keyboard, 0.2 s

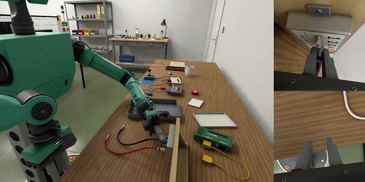R -212 385 298, 9 100 -3, -33 0 -94, 26. L 101 430 476, 31 15 -94, -6 -98 -18, 11. Base. Camera 511, 0 41 91, 100 0 0

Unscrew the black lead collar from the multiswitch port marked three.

L> x4
